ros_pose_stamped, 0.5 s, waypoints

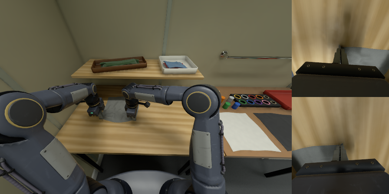R 436 76 22, 0 0 -100, -99 13 0, 2. L 445 294 24, 0 -1 -100, 100 0 0, 2. Base. Head 0 42. Camera 56 1 549, 74 0 -67, 0 -100 0
right_pose: {position: {x: 0.4365, y: 0.0765, z: 0.0215}, orientation: {x: -0.661, y: 0.750, z: 0.001, w: 0.001}}
right_gripper: {position: 0.0020}
left_pose: {position: {x: 0.4446, y: 0.2941, z: 0.0244}, orientation: {x: 0.705, y: 0.709, z: -0.002, w: 0.002}}
left_gripper: {position: 0.0020}
base: {forward: 0.0000, left: 0.0000, turn_left: 0.000}
head: {pan: -0.001, tilt: 0.735}

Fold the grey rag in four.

right_pose: {position: {x: 0.4276, y: 0.0730, z: 0.0829}, orientation: {x: -0.686, y: 0.728, z: 0.001, w: 0.001}}
right_gripper: {position: 0.0046}
left_pose: {position: {x: 0.4279, y: 0.2927, z: 0.0934}, orientation: {x: 0.702, y: 0.712, z: -0.002, w: 0.003}}
left_gripper: {position: 0.0045}
base: {forward: 0.0000, left: 0.0001, turn_left: 0.000}
head: {pan: -0.001, tilt: 0.736}
